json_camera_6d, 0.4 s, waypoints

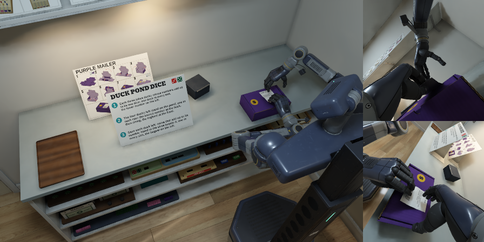R 544 -192 1655, 15 61 78, -97 23 1, 79, tips 15 0 124, 21 94 125, 4 94 125, -13 95 122, -27 96 107. L 527 -126 1633, -34 -37 86, 11 90 43, 0, tips 15 -44 124, 22 -54 125, 4 -54 125, -12 -48 121, -28 -50 109. Base. Camera 1290, -1 -64 -77
{"right": {"position": [0.544, -0.192, 1.655], "rotation": [0.171, 0.757, -0.631, -0.974, 0.228, 0.009], "gripper": 0.079, "thumb": [0.015, 0.000, 0.124], "index": [0.021, 0.094, 0.125], "middle": [0.004, 0.094, 0.125], "ring": [-0.013, 0.095, 0.122], "little": [-0.027, 0.096, 0.107]}, "left": {"position": [0.527, -0.126, 1.633], "rotation": [0.933, -0.240, 0.268, 0.107, 0.897, 0.429], "gripper": 0.000, "thumb": [0.015, -0.044, 0.124], "index": [0.022, -0.054, 0.125], "middle": [0.004, -0.054, 0.125], "ring": [-0.012, -0.048, 0.121], "little": [-0.028, -0.050, 0.109]}, "base": [0.000, 0.000, 0.000]}

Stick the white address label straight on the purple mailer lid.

{"right": {"position": [0.544, -0.176, 1.675], "rotation": [0.179, 0.759, -0.626, -0.972, 0.236, 0.007], "gripper": 0.080, "thumb": [0.015, -0.001, 0.124], "index": [0.021, 0.094, 0.125], "middle": [0.004, 0.094, 0.125], "ring": [-0.013, 0.095, 0.122], "little": [-0.027, 0.095, 0.107]}, "left": {"position": [0.527, -0.126, 1.633], "rotation": [0.933, -0.240, 0.268, 0.107, 0.897, 0.429], "gripper": 0.000, "thumb": [0.017, -0.059, 0.117], "index": [0.020, -0.040, 0.119], "middle": [0.004, -0.047, 0.122], "ring": [-0.012, -0.048, 0.121], "little": [-0.028, -0.050, 0.109]}, "base": [0.000, 0.000, 0.000]}
